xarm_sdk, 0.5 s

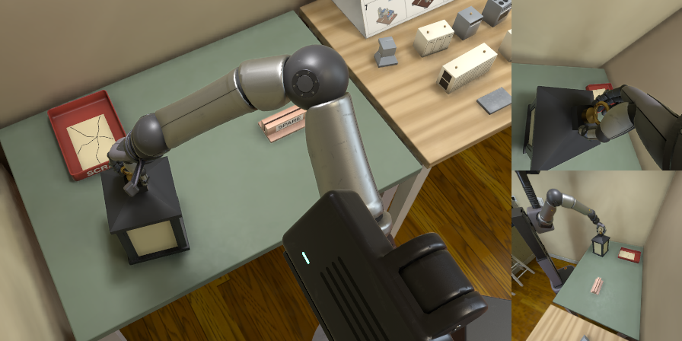R 503 -322 1059, -9 3 -100, 93 -35 -9, 40, tips 13 13 105, 18 66 105, 3 65 105, -11 66 102. Base. Camera 155 174 2002, 11 -50 -86, -98 -19 -1
arm.set_servo_cartesian([503.4, -322.2, 1058.7, -174.6, 0.2, 69.5])
arm.set_gripper_position(427)
arm.move_thumb(12.8, 12.6, 104.6)
arm.move_index(17.6, 65.9, 105.4)
arm.move_middle(3.0, 65.3, 105.3)
arm.move_ring(-10.5, 66.1, 102.4)
base.move(0.0, 0.0, 0.0)

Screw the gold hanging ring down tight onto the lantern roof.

arm.set_servo_cartesian([502.4, -323.3, 1058.6, -174.6, 0.1, 131.3])
arm.set_gripper_position(428)
arm.move_thumb(12.5, 12.1, 104.5)
arm.move_index(17.6, 66.0, 105.4)
arm.move_middle(3.1, 65.4, 105.3)
arm.move_ring(-10.5, 66.3, 102.4)
base.move(0.0, -0.1, 0.0)
